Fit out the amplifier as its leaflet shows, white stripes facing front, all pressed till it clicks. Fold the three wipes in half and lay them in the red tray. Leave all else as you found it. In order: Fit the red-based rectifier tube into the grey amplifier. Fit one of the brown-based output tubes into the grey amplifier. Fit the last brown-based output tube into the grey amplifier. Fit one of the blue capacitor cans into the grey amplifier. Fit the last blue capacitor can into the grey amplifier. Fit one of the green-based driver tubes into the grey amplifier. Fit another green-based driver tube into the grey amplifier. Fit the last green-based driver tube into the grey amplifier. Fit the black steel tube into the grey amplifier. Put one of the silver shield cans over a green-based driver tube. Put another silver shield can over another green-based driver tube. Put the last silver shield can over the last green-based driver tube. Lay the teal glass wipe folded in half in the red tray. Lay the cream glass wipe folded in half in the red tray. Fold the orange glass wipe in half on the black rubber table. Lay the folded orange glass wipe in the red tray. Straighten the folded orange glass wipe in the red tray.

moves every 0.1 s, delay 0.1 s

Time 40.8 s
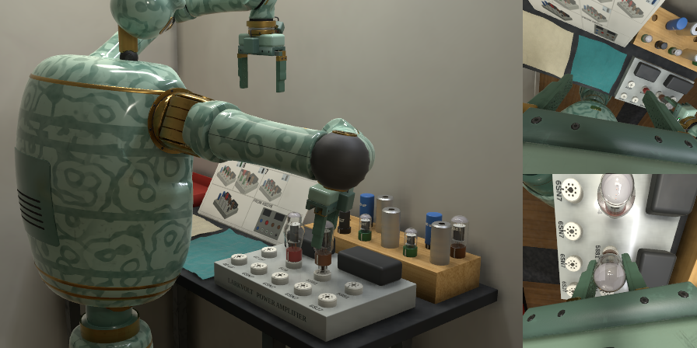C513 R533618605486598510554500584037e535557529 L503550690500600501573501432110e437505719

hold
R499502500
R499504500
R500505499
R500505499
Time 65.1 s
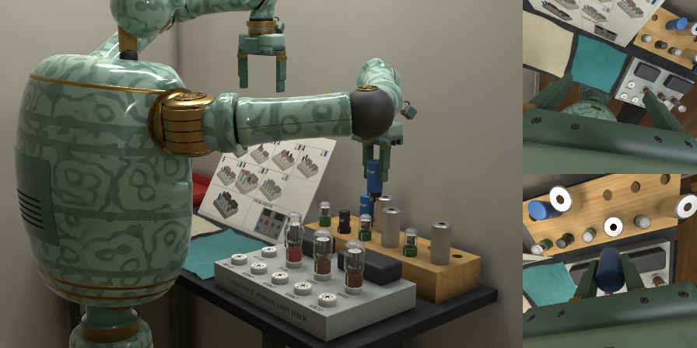C513 R563595642501600500562499422034e551545571 L503550690500600501573501432110e437505719

R455505502
R456510503
R457514503
R457517502
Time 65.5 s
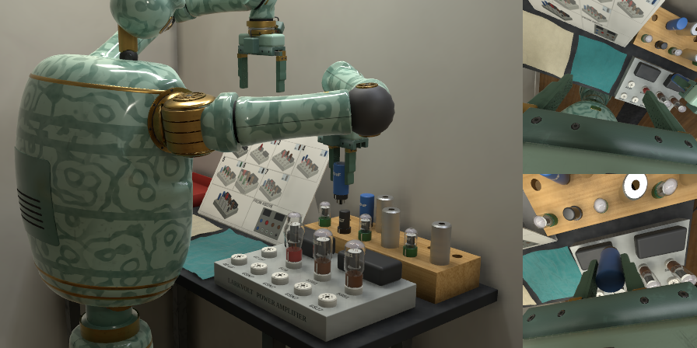C513 R545597643501600500563500422034e551544571 L503550690500600501573501432110e437505719

R457517502
R459516502
R462516502
R467513501
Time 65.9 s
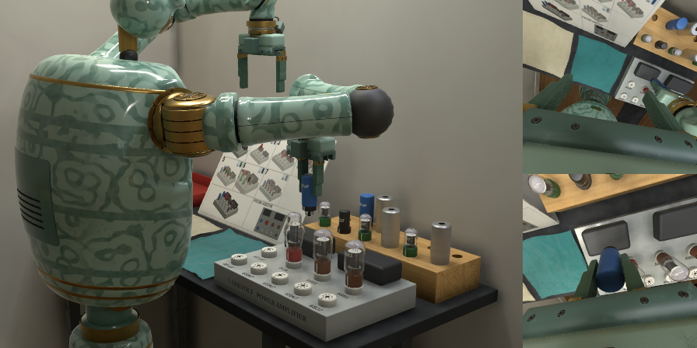C513 R528604643500600500563500422034e551545575 L503550690500600501573501432110e437505719

R472510501
R479508500
R485506500
R492502500500500500500
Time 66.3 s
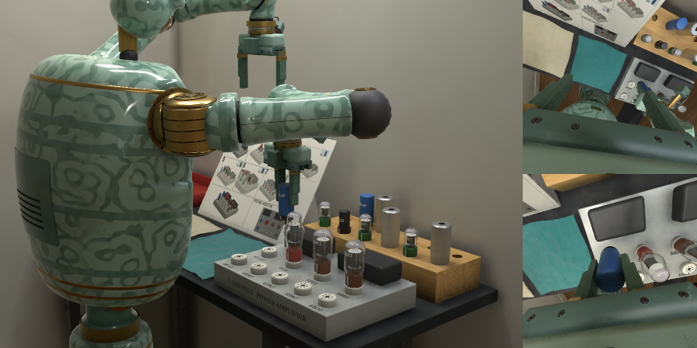C513 R516608644500600500563500422034e551547581 L503550690500600501573501432110e437505719

hold
hold
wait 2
R497502498
R495504497
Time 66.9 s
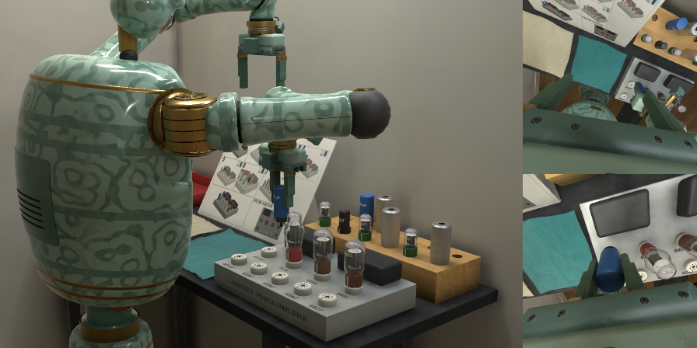C513 R514609644500600500563500422034e551547582 L503550690500600501573501432110e437505719

R492506495
R490508493
R488511491
R487513490
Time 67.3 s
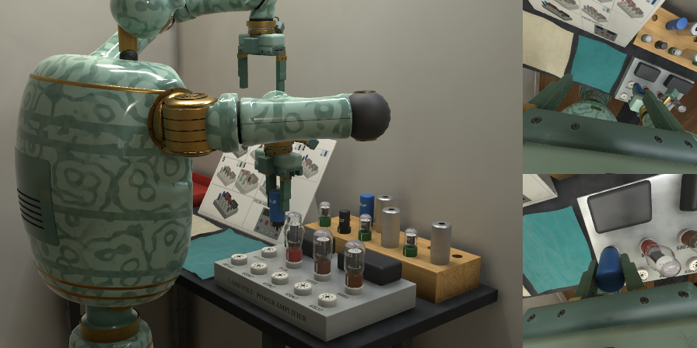C513 R511612642500600500563500422034e551548582 L503550690500600501573501432110e437505719

R490515493
R494516496
R497516498e499516500
R498514499
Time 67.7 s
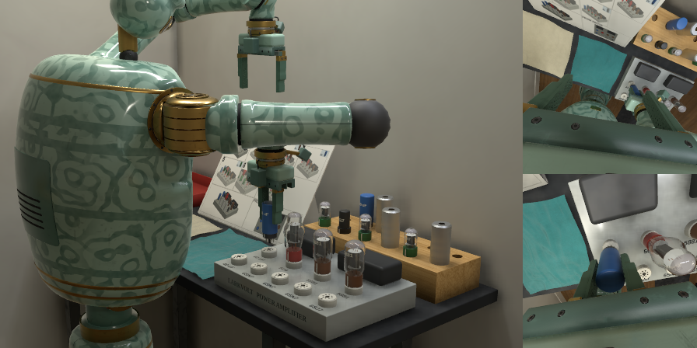C513 R507618639500600500563500422034e551552583 L503550690500600501573501432110e437505719

R499511499
R500507499
R500503500
hold
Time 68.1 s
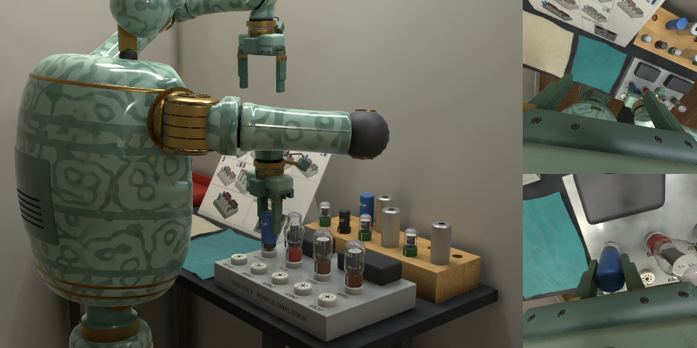C513 R507623638500600500563500422034e551557582 L503551690500600501573501432110e437505719

hold
hold
R500501500
R500503500
R499504500
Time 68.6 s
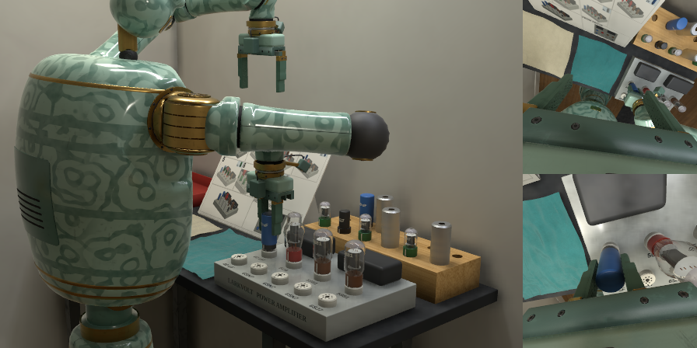C513 R507624639500600500563500422034e551557582 L503550690500600501573501432110e437505719

R499504500
R499505499
R500507499
R500509499
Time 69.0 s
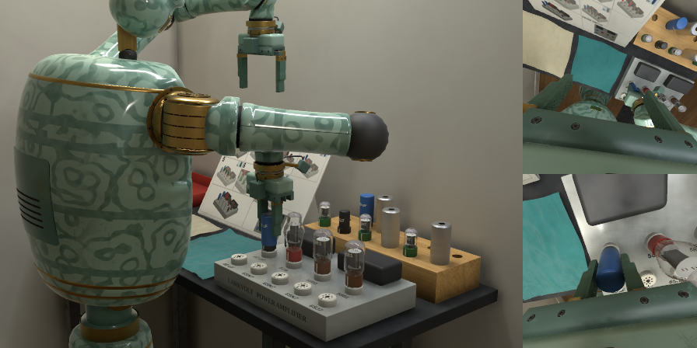C513 R507624639500600501563500422034e551558582 L503550690500600501573501432110e437505719

R500510499
R499512500
R500513500
hold
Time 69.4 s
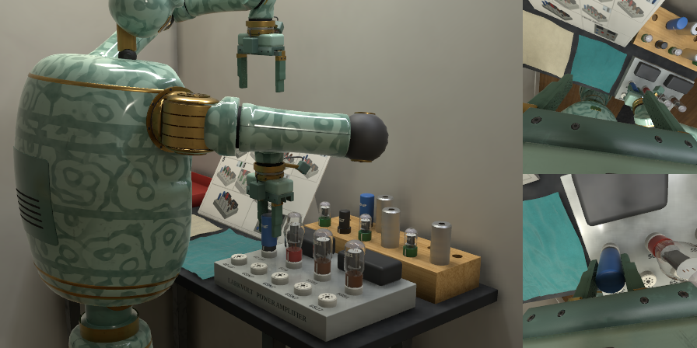C513 R507625639500600501563500422035e550558582 L502550689500600501573501432110e437505719

hold
R499511499
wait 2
R499507499
R499505499
R499502500
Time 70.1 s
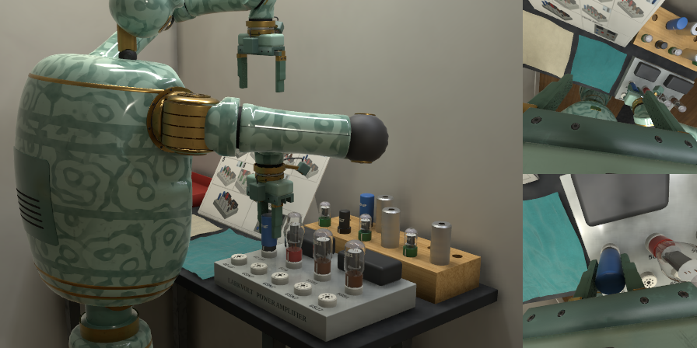C513 R507625639501600501563500422034e550559582 L502550690500600501573501432110e437505719

R499499500
R499498500
R499497500
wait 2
R499497500499500500518
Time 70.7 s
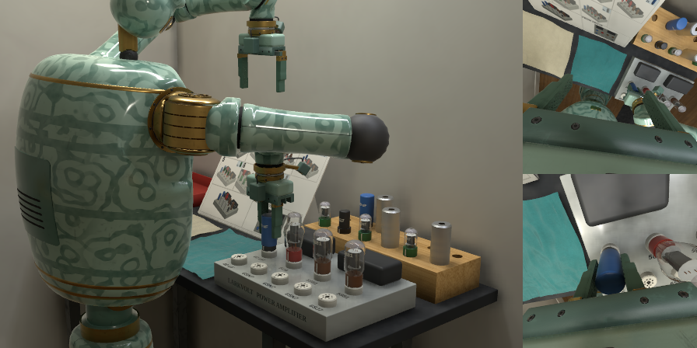C513 R507625639500600501563500422034e551558582 L503550690500600501573501432110e437505719

hold
hold
R500500499
hold
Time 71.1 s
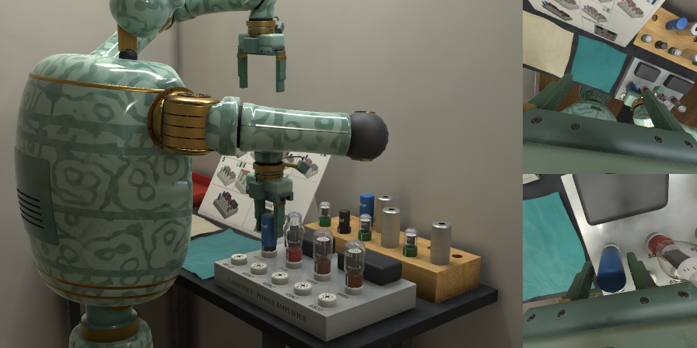C513 R507624639501600500563500422052e551558583 L503550690500600501573501432110e437505719

hold
hold
R500492500
R500482500
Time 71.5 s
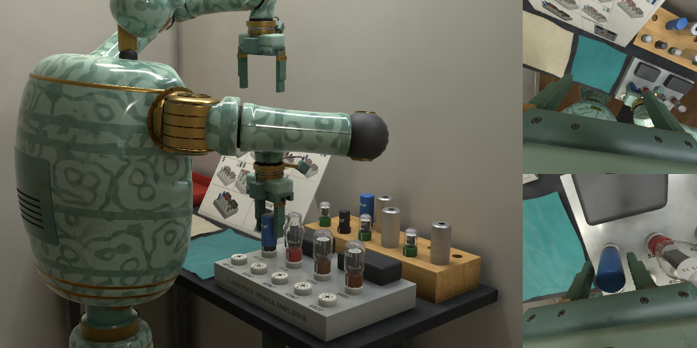C513 R507623639500600500563500422052e551557583 L503550690500600501573501432110e437505719

R499471500
R500465500
R506466504
R514472510
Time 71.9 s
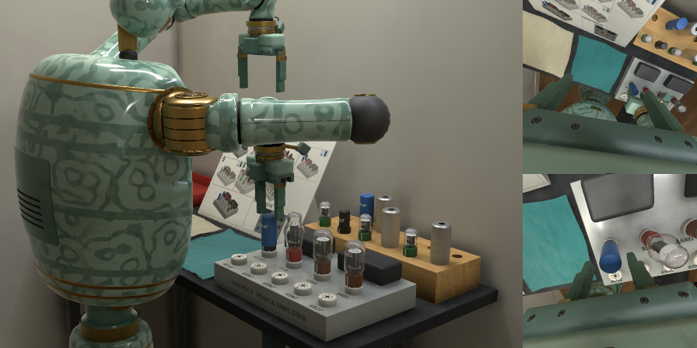C513 R508610639501600500563500422052e551547582 L503550690500600501573501432110e437505719

R525483518
R534492523e500502503
R538498525
R539499526
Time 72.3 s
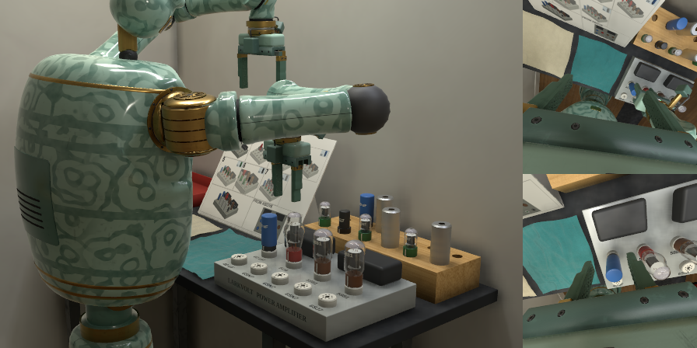C513 R519606647500600499563499422052e551545583 L503551690500600501573501432110e437505719

R539499527501500500500
R538498526
R538498526
R538499526
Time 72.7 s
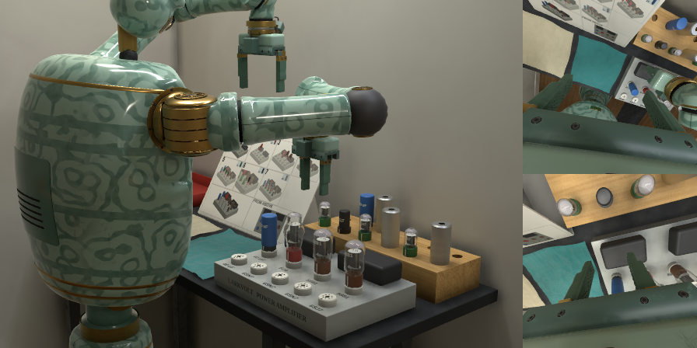C513 R537605659499600500563500422052e550547589 L503550690500600501573501432110e437505719

R539499527
R539499527
R539498527
R537499525501501499500
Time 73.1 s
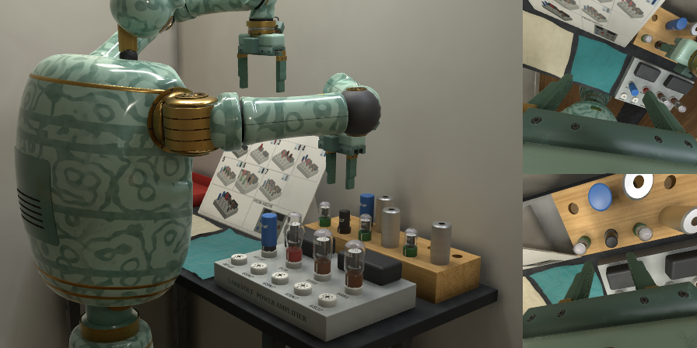C513 R550605669499600499563500422052e548548596 L503550690500600501573501432110e437505719

R535503524
R530508521
R521512515
R513514509
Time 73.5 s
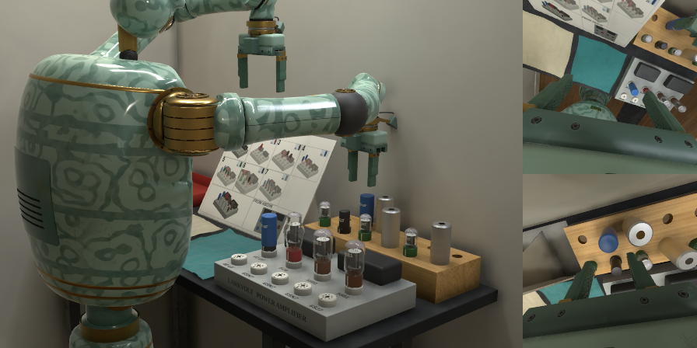C513 R565607679499600500562501422052e543552611 L503551690500600501573501432110e437505719

R506510504500500498500
hold
hold
hold
